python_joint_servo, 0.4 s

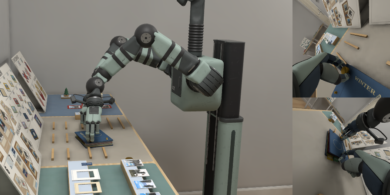R joints 114 10 44 92 -1 -7 -67, 522 79 16, 8 20 -98, 34 92 22, 0, tips 28 66 79, 24 92 102, 5 34 54, -8 31 49. L joints 130 -5 15 92 54 -30 65, 529 259 34, 0 0 -100, -12 -99 0, 17, tips 13 -23 105, 20 -53 105, 5 -52 105, -9 -34 53. Torso joints 607. Base. Camera 655 1667 469, -22 -96 -19, -97 22 3
right.servo_j([1.988, 0.183, 0.759, 1.602, -0.026, -0.118, -1.164])
right.gripper.move(0.000)
right.move_thumb(0.028, 0.066, 0.079)
right.move_index(0.024, 0.092, 0.102)
right.move_middle(0.005, 0.034, 0.054)
right.move_ring(-0.008, 0.031, 0.049)
left.servo_j([2.268, -0.088, 0.264, 1.598, 0.946, -0.516, 1.134])
left.gripper.move(0.017)
left.move_thumb(0.013, -0.023, 0.105)
left.move_index(0.020, -0.053, 0.105)
left.move_middle(0.005, -0.052, 0.105)
left.move_ring(-0.009, -0.034, 0.053)
torso.move(0.607)
base.move(0.000, 0.000, 0.000)

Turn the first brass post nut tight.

right.servo_j([1.985, 0.169, 0.747, 1.595, -0.001, -0.126, -1.161])
right.move_thumb(0.027, 0.067, 0.080)
right.move_index(0.022, 0.070, 0.106)
left.servo_j([2.351, -0.037, 0.253, 1.767, 0.811, -0.282, 0.964])
left.gripper.move(0.002)
left.move_thumb(0.015, -0.050, 0.095)
left.move_index(0.018, -0.041, 0.101)
left.move_middle(0.005, -0.043, 0.101)
left.move_ring(-0.009, -0.034, 0.051)
